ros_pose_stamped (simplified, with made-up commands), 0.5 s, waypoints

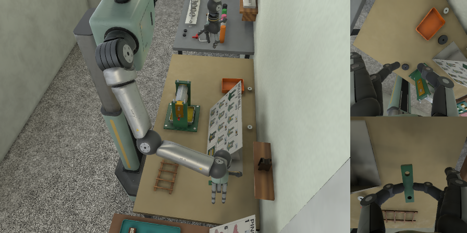R 492 -394 83, 0 -1 -100, 9 -100 1, 15, tips 0 -17 128, 23 83 143, 0 15 130, -23 89 140. L 392 364 324, 0 -1 -100, 63 -78 0, 38, tips 0 29 145, 23 -100 131, 0 -27 147, -23 -103 129. Base. Camera 430 -941 1277, -13 61 -78, 99 16 -5
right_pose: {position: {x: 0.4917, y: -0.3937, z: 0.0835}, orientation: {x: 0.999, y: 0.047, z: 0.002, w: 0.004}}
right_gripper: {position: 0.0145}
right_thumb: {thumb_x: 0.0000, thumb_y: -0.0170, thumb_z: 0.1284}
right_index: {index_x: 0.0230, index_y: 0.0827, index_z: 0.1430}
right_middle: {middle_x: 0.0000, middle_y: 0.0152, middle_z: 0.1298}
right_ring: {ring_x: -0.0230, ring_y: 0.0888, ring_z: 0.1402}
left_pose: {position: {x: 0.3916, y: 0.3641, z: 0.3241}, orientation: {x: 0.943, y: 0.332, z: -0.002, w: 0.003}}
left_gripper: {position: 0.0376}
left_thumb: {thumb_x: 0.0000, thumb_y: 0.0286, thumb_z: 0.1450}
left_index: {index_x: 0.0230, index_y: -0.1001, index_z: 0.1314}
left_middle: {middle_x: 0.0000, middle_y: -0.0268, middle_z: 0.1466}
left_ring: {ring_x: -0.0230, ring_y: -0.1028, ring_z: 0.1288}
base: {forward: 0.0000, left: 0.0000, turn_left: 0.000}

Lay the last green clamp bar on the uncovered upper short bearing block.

right_pose: {position: {x: 0.4743, y: -0.3891, z: 0.1322}, orientation: {x: 0.971, y: 0.239, z: 0.001, w: -0.001}}
right_gripper: {position: 0.0005}
right_thumb: {thumb_x: 0.0000, thumb_y: -0.0108, thumb_z: 0.1250}
right_index: {index_x: 0.0230, index_y: 0.0779, index_z: 0.1453}
right_middle: {middle_x: 0.0000, middle_y: 0.0042, middle_z: 0.1246}
right_ring: {ring_x: -0.0230, ring_y: 0.0892, ring_z: 0.1400}
left_pose: {position: {x: 0.3919, y: 0.3640, z: 0.3240}, orientation: {x: 0.943, y: 0.332, z: -0.001, w: 0.003}}
left_gripper: {position: 0.0375}
left_thumb: {thumb_x: 0.0000, thumb_y: 0.0281, thumb_z: 0.1452}
left_index: {index_x: 0.0230, index_y: -0.1033, index_z: 0.1283}
left_middle: {middle_x: 0.0000, middle_y: -0.0270, middle_z: 0.1466}
left_ring: {ring_x: -0.0230, ring_y: -0.1035, ring_z: 0.1286}
base: {forward: 0.0000, left: -0.0001, turn_left: 0.000}
